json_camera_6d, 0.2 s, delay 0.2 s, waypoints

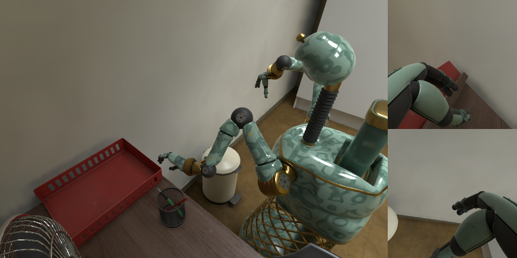R 322 -182 1012, 3 77 64, -19 -62 76, 81, tips 13 -10 103, 18 89 104, 3 90 105. L -110 144 863, -55 42 73, 72 67 16, 35, tips 13 -16 105, 18 -63 105, 4 -63 105. Camera 819, -3 -77 -64
{"right": {"position": [0.322, -0.182, 1.012], "rotation": [-0.981, 0.143, -0.132, -0.193, -0.624, 0.757], "gripper": 0.081, "thumb": [0.013, -0.010, 0.103], "index": [0.018, 0.089, 0.104], "middle": [0.003, 0.090, 0.105]}, "left": {"position": [-0.110, 0.144, 0.863], "rotation": [0.423, -0.610, 0.670, 0.722, 0.674, 0.158], "gripper": 0.035, "thumb": [0.013, -0.016, 0.105], "index": [0.018, -0.063, 0.105], "middle": [0.004, -0.063, 0.105]}}

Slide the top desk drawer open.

{"right": {"position": [0.321, -0.182, 1.012], "rotation": [-0.981, 0.146, -0.130, -0.193, -0.625, 0.756], "gripper": 0.081, "thumb": [0.013, -0.010, 0.103], "index": [0.018, 0.089, 0.104], "middle": [0.003, 0.090, 0.105]}, "left": {"position": [-0.083, 0.195, 0.891], "rotation": [0.010, -0.653, 0.757, 0.691, 0.552, 0.467], "gripper": 0.035, "thumb": [0.013, -0.015, 0.105], "index": [0.018, -0.063, 0.106], "middle": [0.004, -0.062, 0.105]}}
